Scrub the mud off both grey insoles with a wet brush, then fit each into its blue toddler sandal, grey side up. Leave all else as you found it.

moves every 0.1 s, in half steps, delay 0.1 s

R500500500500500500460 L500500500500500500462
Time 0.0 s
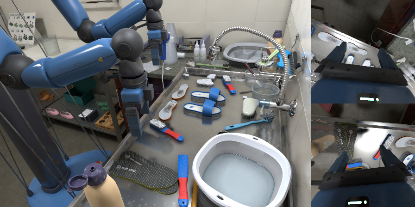C533 R480593366500600500518500598094e402548376 L495581460500600500518500598094e421548478

R498500499500494500460 L502502501500508500500
R494500495498486499460 L503506503498518499500
R489502491498476499460 L505510504496532499500
R488502487498464496465 L505514507494544498500
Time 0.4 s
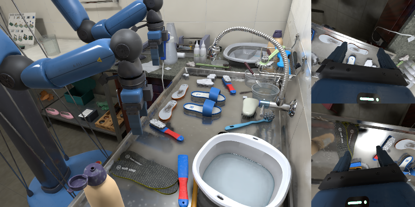C533 R480593365501600499510501599068e401548376 L496582460500600499527501596083e421548478

R484504484498458496500 L506518508494552498500
R480504483497454497500 L508520506494556498500
R481504482497452497500 L508518506493556496500
R483506483497452497500 L506518508494556495500
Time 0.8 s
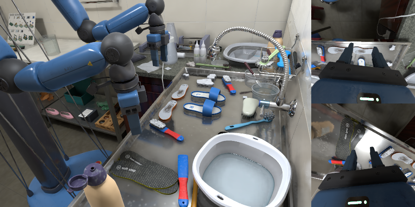C533 R476594362504600498477502597040e397550375 L497586462501600494563504577056e421548479

R483504483495454496500 L508518506494556495500
R480504483497454495500 L508518506494556498500
R482504485498452496500 L508518509494556498500
R483504483497452497500 L508518509493556496500
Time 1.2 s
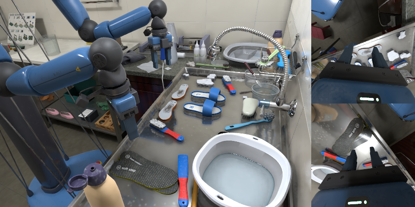C533 R472595358508600498444506583040e392552375 L499591463499599489590505544056e421548481

R483504483497452497500 L506518508493558496500
R482506485497452497500 L506520508495558496500
R482504485497452497500 L506520508495556496500
R482504485497452495500 L506518508493556496500
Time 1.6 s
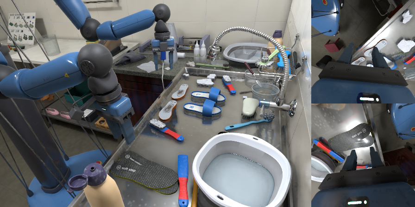C533 R468596355510599499418509557040e387553375 L500595465496599485600504501056e423547482

R483504483497454495500 L506516508493554496500
R483504486497458497500 L504516508494552498500
R488502490498468499500 L505514507497544497500
R491502492498478499500 L505510504497532497500
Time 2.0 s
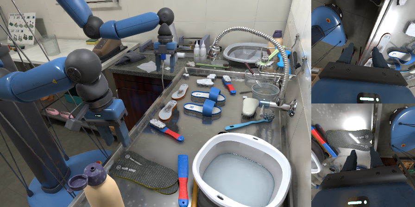C533 R465597352513599501405512530040e383554375 L501599467492598483594502465056e427545483

R495502493498486499500 L500506503498518499500
L499502502
hold
R499498502 L500498500500500500500
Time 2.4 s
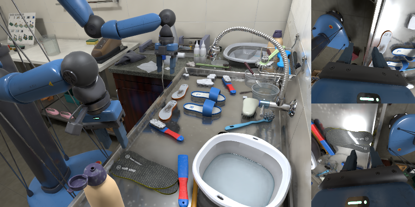C533 R464597350514599502403513518040e381555375 L502600468490598483587500451056e428545483

hold
L500500500 B502500501
B507500502
B514501505
B520502507
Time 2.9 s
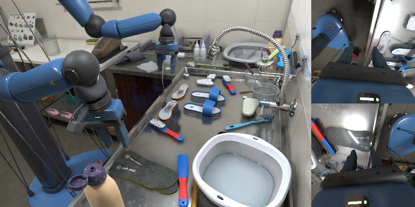C533 R465597351514599501403513518040e383555375 L503600468490598483587500451056e429545483

B525502509
B529502510
B531502511
B531502511
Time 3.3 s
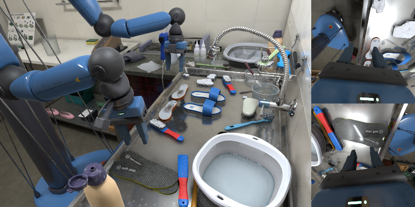C533 R478597352513599502402513516040e395555374 L513600471491598483588500453056e438545484

B530502510
B528502509
B524501508
B518501507
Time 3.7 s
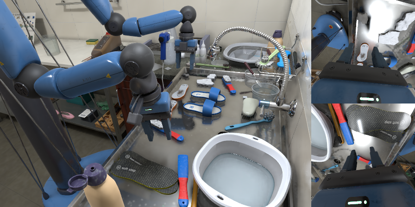C533 R494597355513599502402513513040e410555374 L525600474491598482590500456056e450544486

B512501505
B506500502
hold
hold
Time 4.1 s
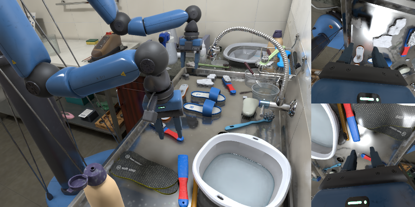C533 R502597356513599502401513511040e417555374 L531600476491598482591500458056e456544486

hold
hold
hold
hold
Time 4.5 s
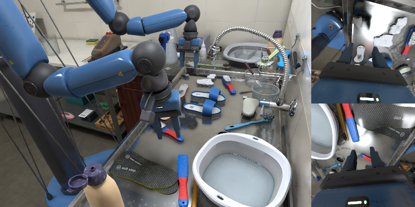C533 R501597356513599502401513511040e417555374 L530600476491598482591500458056e455545486

hold
hold
hold
hold
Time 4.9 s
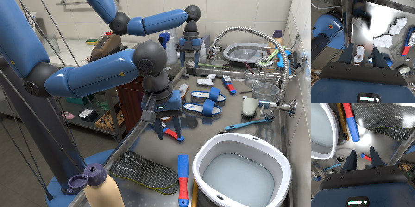C533 R501597356513599502401513511040e417555374 L530600476491598482591500458056e456545486

R506510487
R515522473
R522532458
R526542451
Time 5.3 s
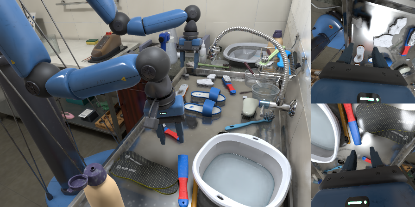C533 R503600352513599503401513511040e419554373 L530600476491598482591500458056e455545486

R521550463
R514552480
R509544495
R506532500
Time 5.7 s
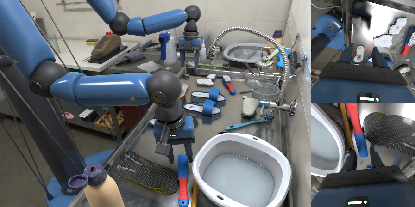C533 R507611345513599503401513511040e424553370 L530600476491598482591500458056e455545486

R503524500
R502518501
R502510501
R500502500
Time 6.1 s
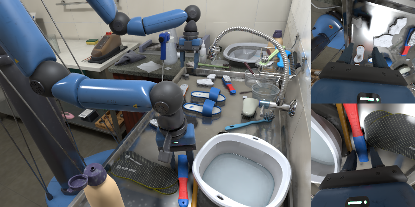C533 R508617345513599503401513511040e425552370 L530600476491598482591500458056e455545486

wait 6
R499498502500500500460
hold
hold
hold
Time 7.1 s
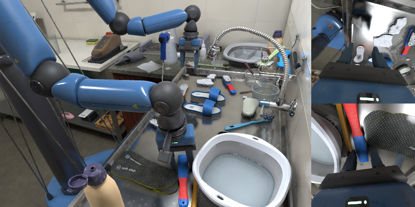C533 R508616345513599502401513511040e425552370 L530600476491598482591500458056e456545486

hold
hold
R498488499
R496466499497500500500
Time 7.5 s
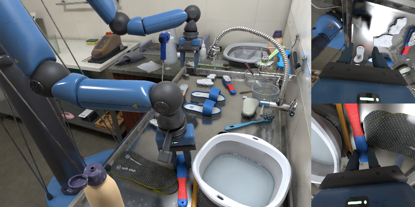C533 R508616345513599502401513511028e425552370 L530600476491598482591500458056e455545486

R492438501493500502500
R489414504490500502500
R507408498487500503500
R537420487482500503500
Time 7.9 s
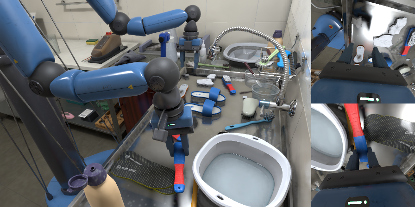C533 R506601346513599497401513510028e423553371 L530600476491598482591500458056e456545486

R569446477476500503500
R593480471471500504500
R602502468471500504500
R601512470472500502500
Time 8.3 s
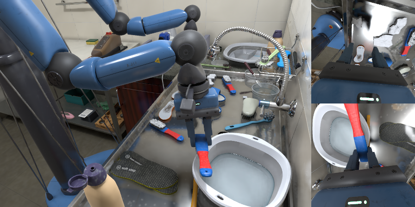C533 R523592340509597478401511508028e437548370 L530600476491598482591500458056e455545486

R583532476473498501500
R555560484479498500500
R531574492487500500500
R517572496491500498500
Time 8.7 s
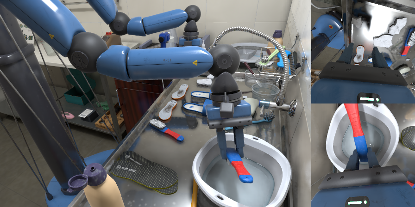C533 R539602336507592462401510506028e455537370 L531600476491598482591500458056e456545486

R506556500
R496532502498500499500
R492514501
R490504502
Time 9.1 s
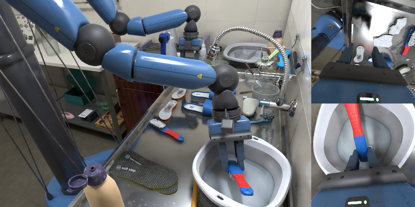C533 R540612336508591459401511506028e460533370 L531600476491598482591500458056e455545486

R490500502
R492500501
R493498499
R492500501
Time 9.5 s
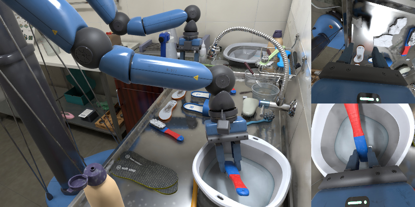C533 R538612336508591459401512506028e458535371 L530600476491598482591500458056e455545486

R492500501
hold
hold
hold
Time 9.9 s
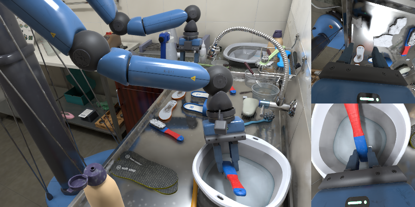C533 R537612336508591459401512506028e456537371 L530600476491598482591500458056e456545486

R500478500
R497452500503500500500
R493428505508500499500
R490414512511500499500
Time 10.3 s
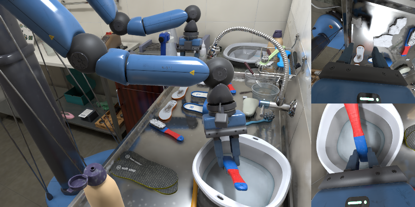C533 R536605336508591460401512506028e454538371 L531600476491598482591500458056e456544486

R482428543514500499500
R475454573517500499500
R471482593516500500500
R471502603516500500500
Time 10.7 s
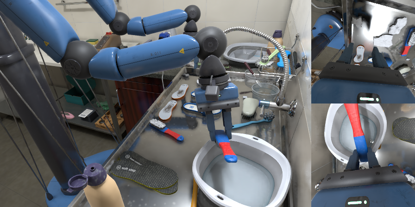C533 R532592347510595471401513507028e448542373 L530600476491598482591500458056e456544486

R471510606517500499500
R471510606517500499500
R472508605517500499500
R472510605517500499500
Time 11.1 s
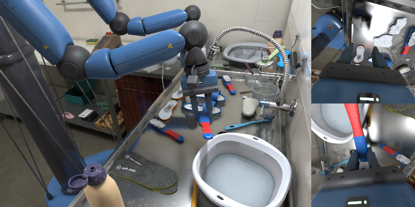C533 R526593368511598481401513508028e441547379 L530600476491598482591500458056e456544486

R472510605516500500500
R475512604514500499500
R479512605513500497500
R481514604511500499500
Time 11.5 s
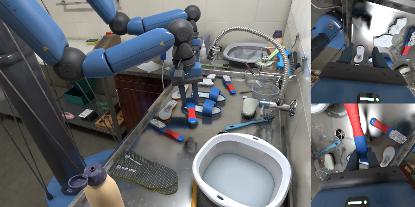C533 R520596394512599493401513510028e435549384 L530600476491598482591500458056e456544486

R483516604508500499500
R488516602506500500500
R492516603506500500500
R492520603506500500500
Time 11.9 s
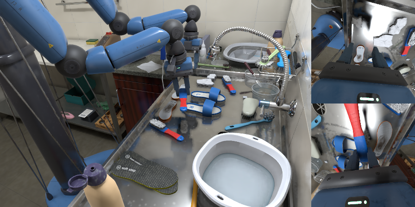C533 R517599417513599498401513510028e434549390 L530600476491598482591500458056e456545486

R490520602
R493520599503500500500
R494532581504500498500
R494544560
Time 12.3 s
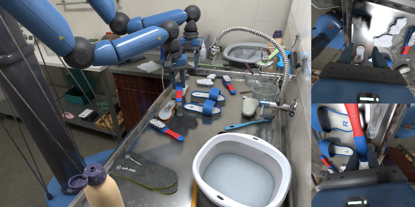C533 R515604437513599500401513511028e437546399 L530600476491598482591500458056e456545486

R497544531503500500500
R499538510
R500520500
R498506499
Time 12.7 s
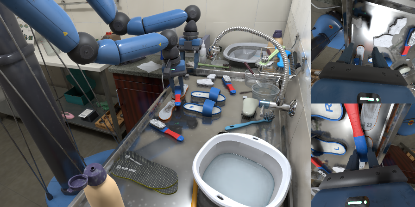C533 R514614445513599502401512511028e439544403 L530600476491598482591500458056e455545486

hold
hold
R500500503
R509504518
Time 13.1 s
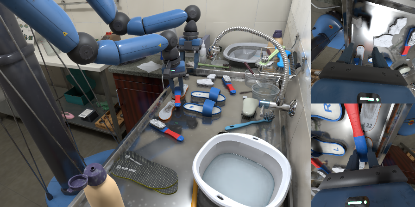C533 R514614445513599502401513511028e439544403 L530600476491598482591500458056e455545486

R519508534
R522508542
R516508537
R500506506
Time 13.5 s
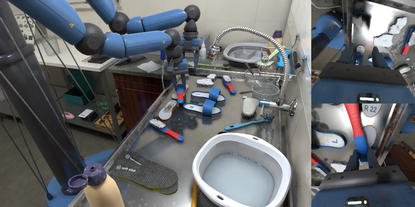C533 R518614451513599502401513511028e445539408 L530600476492598482591500458056e456544486

R485506472
R478506455
R478504458
R493504489
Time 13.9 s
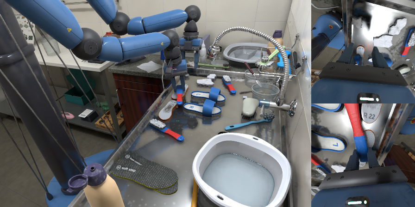C533 R516614448514599502402514511028e442542405 L530600476491598482591500458056e456545486

R511504525
R519502542
R518502538
R503502505
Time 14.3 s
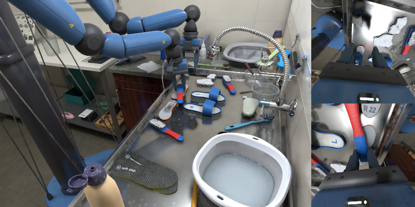C533 R518614453513599502401513511028e444539408 L530600476492598482591500458056e455544486

R485502472
R478504455
R479504459
R495502491
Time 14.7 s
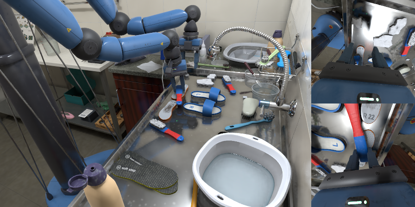C533 R515614448514599502402513511028e441542405 L530600476491598482591500458056e456545486

R512502526
R522502542
R519500537
R502502504
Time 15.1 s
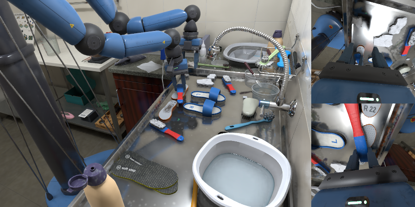C533 R518614453513599502401513511028e444539408 L530600476491598482591500458056e455544486

R485502472
R478502455
R479502456
R488502474
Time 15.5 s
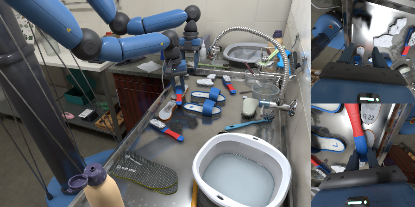C533 R515614447513599502401513511028e441542405 L530600476491598482591500458056e456545486

R496502492
hold
hold
R497480495
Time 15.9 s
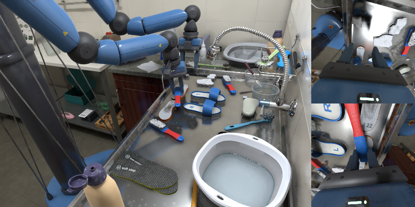C533 R514614445513599502401513511028e439544403 L530600476491598482591500458056e455544486

R492464485501496498500
R479466459501488498500
R463480429500480500500
R454490415500474500500
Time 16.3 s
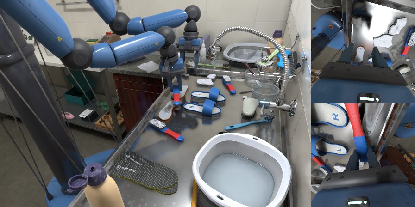C533 R511609439513599503401513505028e435547399 L531600476491598482591500458056e456545486

R454496412500474500500
R457504414500476500500
R461512425500478500500
R475524453499486502500
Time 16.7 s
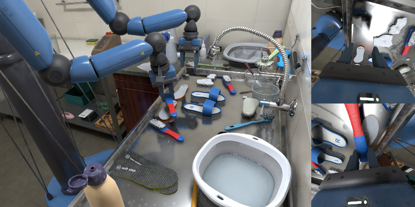C533 R501609420513599507402514486028e421553388 L530600476491598482591500458056e456544486

R490532481499494502500
R498522496
hold
hold
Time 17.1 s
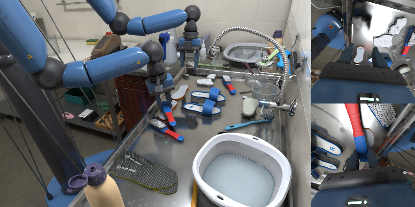C533 R499614416512599507403513481028e416555385 L530600476491598482591500458056e455545486

hold
R500500503
R510504519
R519508537498500499500
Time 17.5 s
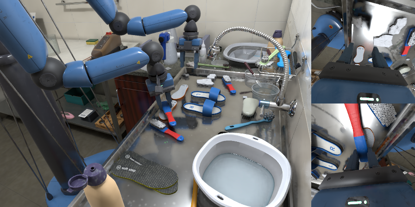C533 R499614416512599507403513481028e417555385 L530600476491598482591500458056e456545486

R521504544
R516500537
R503500505
R486500473
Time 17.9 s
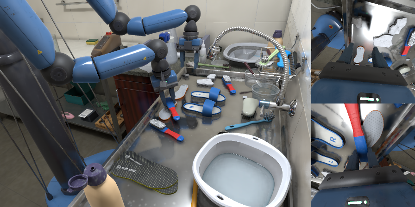C533 R503614424512599506403513481028e422553389 L530600476491598482591500458056e455544486

R479502456
R481504460
R495504493
R512504526
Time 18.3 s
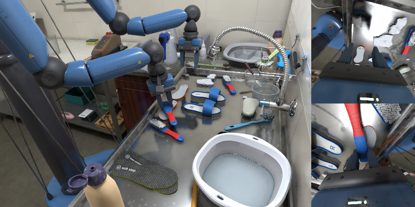C533 R500615417513599506403514481028e417554385 L530600476491598482591500458056e456544486

R521502544
R518500538
R502500507
R486500473
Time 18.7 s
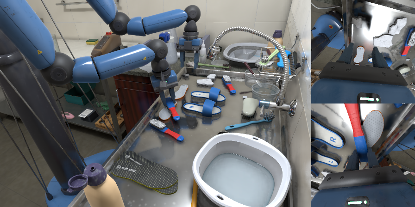C533 R503615424512599506403513481028e422553389 L531600476491598482591500458056e455545486

R479502456
R481504460
R496504492
R512502526
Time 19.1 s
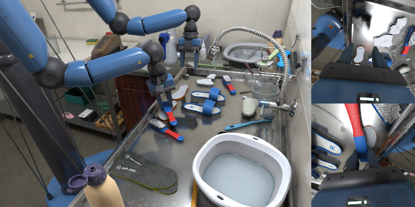C533 R500615417513599506403514481028e417554385 L530600476491598482591500458056e456544486

R521502544
R519500540
R502500507
R486500473
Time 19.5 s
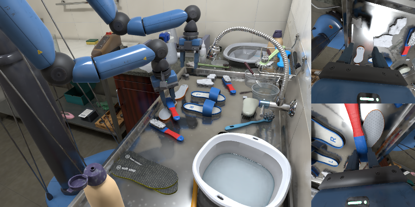C533 R503614424512599506403513481028e422553389 L531600476491598482591500458056e455545486

R479502456
R479504459
R488504474
R495504491
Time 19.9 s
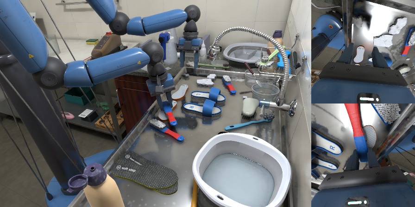C533 R499615416513599506403514481028e417554385 L530600476492598482591500458056e456544486

hold
hold
R500482497
R501460490502502501500
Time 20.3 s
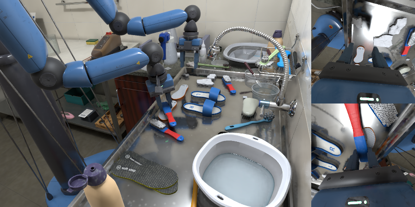C533 R499614416512599506403513481028e416555385 L530600476491598482591500458056e455544486

R504452464500506500500
R504460433500508500500
R504476412500510500500
R506490400500512500500 L498498496
